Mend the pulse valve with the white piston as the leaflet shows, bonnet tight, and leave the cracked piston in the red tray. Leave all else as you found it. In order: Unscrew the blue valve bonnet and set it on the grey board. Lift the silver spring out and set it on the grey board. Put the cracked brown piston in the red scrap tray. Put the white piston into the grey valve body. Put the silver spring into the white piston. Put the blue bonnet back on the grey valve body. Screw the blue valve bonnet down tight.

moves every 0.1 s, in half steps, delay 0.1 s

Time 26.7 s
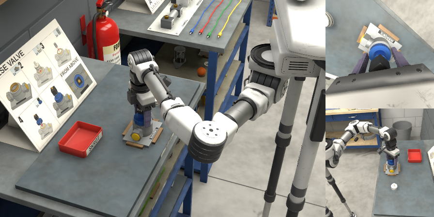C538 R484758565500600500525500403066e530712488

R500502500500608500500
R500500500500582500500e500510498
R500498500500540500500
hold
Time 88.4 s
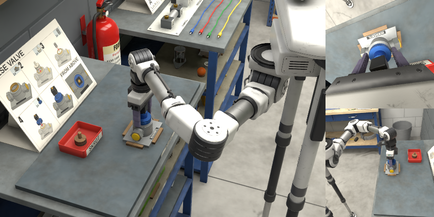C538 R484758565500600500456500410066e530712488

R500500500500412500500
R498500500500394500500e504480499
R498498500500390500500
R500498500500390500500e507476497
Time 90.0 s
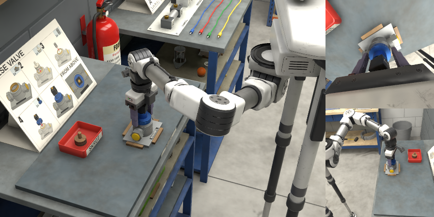C538 R484758565500600500544500590066e534690490

R500500500500390500500
R498500500500390500500e500502498
R500500500500390500500e498508498
R500500500502390500500
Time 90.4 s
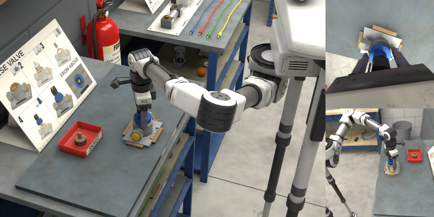C538 R484758565500600500463500593066e534691489

R500500500500390500500e502496498
R500498500500390498500e500500500
R500500500500398500500
R500500500500436500500
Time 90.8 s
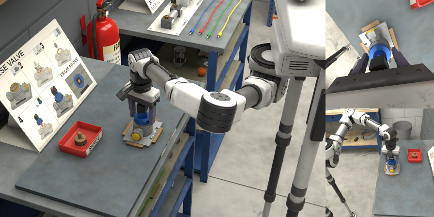C538 R484758565500600500407500536066e534690490

hold
hold
R500500500500500500478
hold
hold
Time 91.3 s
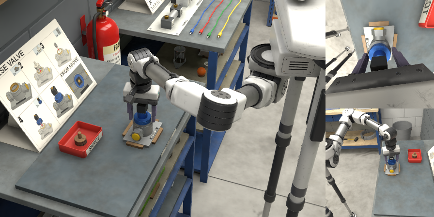C538 R484758565500600500402500517066e534689490

hold
hold
hold
R498500500500508500500
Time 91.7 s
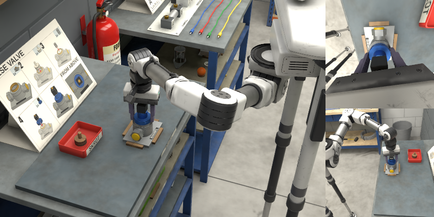C538 R484758565500600500402500517056e534689490

R498500500500546500500
R498500500500588500500e496526491
R498500500500608500500
R500500500500610500500e495528493
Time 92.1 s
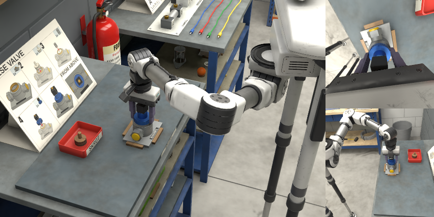C538 R484758565500600500419500558056e533694489

R500500500500610500500
R500500500500610500500e495528495
R500500500500610500500
R500500500500610500500e497528493
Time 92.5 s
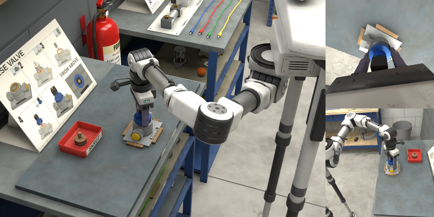C538 R484758565500600500488500599056e532701488

R500500498502610500500
R500500498502610500500e498522498
R500500498500610500500
R500500498500610500500
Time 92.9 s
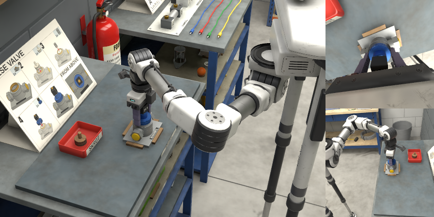C538 R484758565500600500566500575056e531706487

R500500498500610500500e496520501
R500500498500610500500
R498500498500610500500e496520501
R498500498500610500500
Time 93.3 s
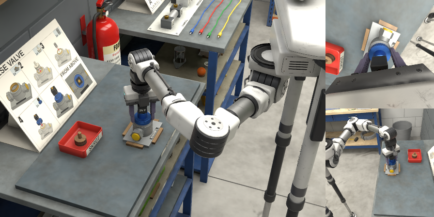C538 R484758565500600500600500502056e530711487

R498502498500610500500e498516500
R498502498500610500500
R498502498500610500500
R498500498500610500500e502492498
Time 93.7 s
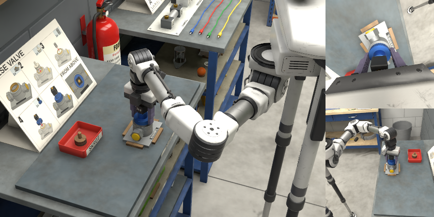C538 R484758565500600500569500428056e529716488

R498500498500608502500e507470497
R498502498500608502500
R498502500500610500500e498512500
R498502500500604500500
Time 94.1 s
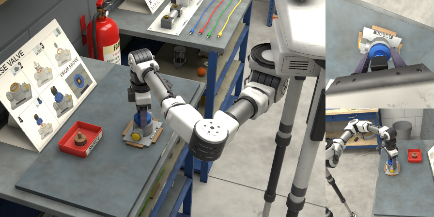C538 R484758565500600500494500400056e530714488

R498500500500564500500
R498500500500522500500
hold
hold
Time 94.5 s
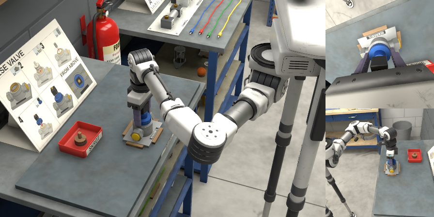C538 R484758565500600500456500410056e529715488

R498500500500500500510
R498500500500500500509
hold
hold
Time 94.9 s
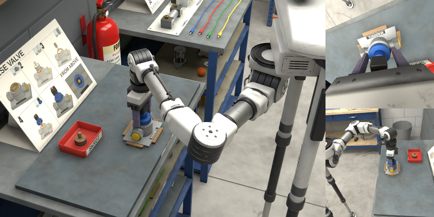C538 R484758565500600500455500410065e529715488

R502500500500492500500e505492495
R500500500500452500500e505484497
R500500500500412500500
R500500500500394500500e505484497
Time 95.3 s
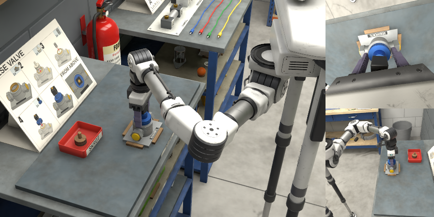C538 R484758565500600500488500401065e530713488

R500500500500390500500
R500500500500390500500e504480499
R500502500500390500500
R500500500500390500500e504476501
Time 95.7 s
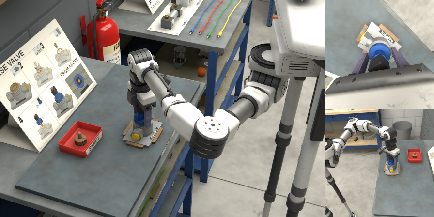C538 R484758565500600500566500425065e531709487

R500498500500390500500
R500500500500390500500e504478501
R500502500500390500500
R500500500500390500500e506476499
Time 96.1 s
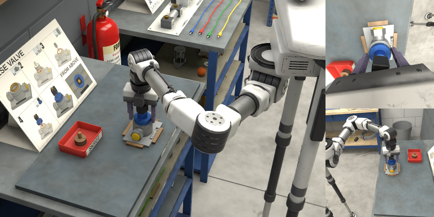C538 R484758565500600500600500498065e531705487

R500498500500392500500
R500498500500392500500e505472503
R500500500500390500500
R500500500500390500500e505472503
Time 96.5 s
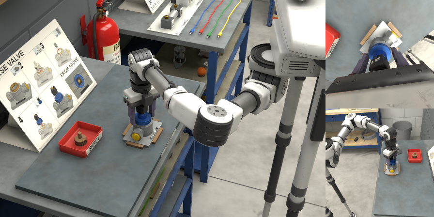C538 R484758565500600500569500572065e533699488

R500500500502390500500e507468505
R500500500500390498500
R500500500500390498500e505468507
R500500500500390500500
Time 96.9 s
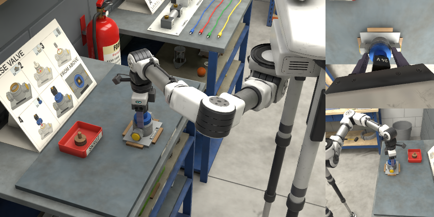C538 R484758565500600500493500600065e534692489

R500500500500390500500e502496500
R500500500500390500500
R500500500500390500500e502496500
R500500500500390500500e499510496
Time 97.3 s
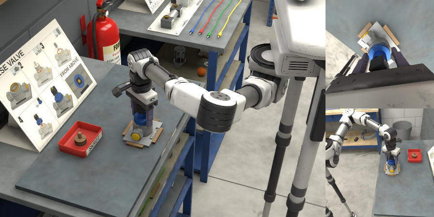C538 R484758565500600500421500562065e534690490

R500500500500398500500
R500500500500438500500
R500500500500478500500
hold
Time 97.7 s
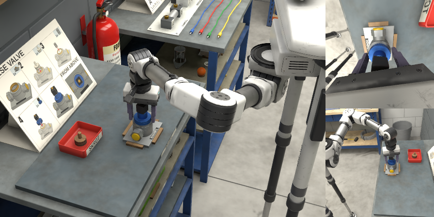C538 R484758565500600500402500518065e534690490

R500500500500500500479
hold
hold
hold
hold
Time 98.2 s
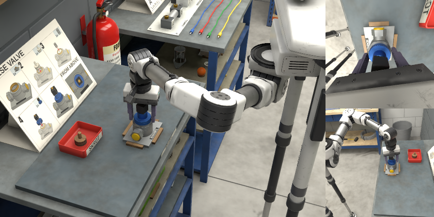C538 R484758565500600500402500517057e534690490

hold
R498500500500508500500
R498500500500546500500
R500500500500588500500e495526493
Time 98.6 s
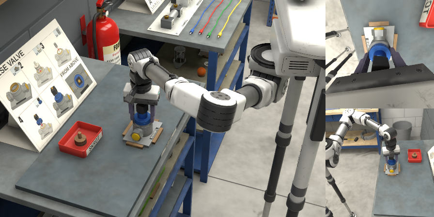C538 R484758565500600500403500524057e534692489

R500500500500606500500
R500500500500610500500e495530493
R500500500502610500500
R500500500502610500500e497528495
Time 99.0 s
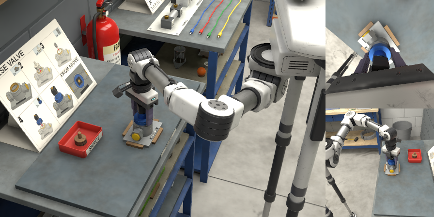C538 R484758565500600500449500586057e532699488

R500500500500610500500
R500500500502610500500e496526497
R500500500502610500500
R500500498502610500500e499528496
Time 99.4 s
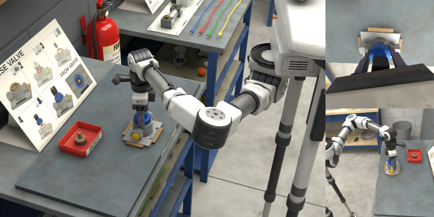C538 R484758565500600500529500596057e531704488

R500500498502610500500
R500500498500610500500e499524496
R500500498500610500500
R500500498500610500500e498516500
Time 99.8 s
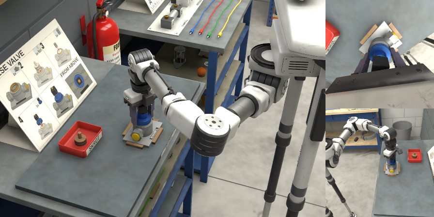C538 R484758565500600500590500543057e530710487

R500500498500610500500
R498500498500610500500e498516500
R498500498500610500500
R498500498500610500500e498518500
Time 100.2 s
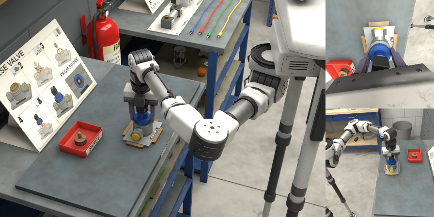C538 R484758565500600500592500462057e530714488

R498500498500610500500
R498500498500610500500e502490498
R498500498500610502500e507470497
R498500498500608502500
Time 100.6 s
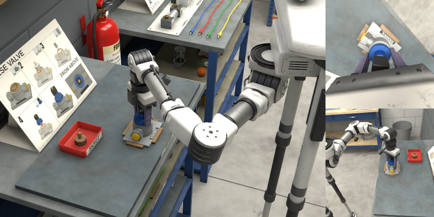C538 R484758565500600500534500406057e530713487

R498500500500608500500e498512500
R498500500500602500500
R498500500500564500500
R498500500500524500500
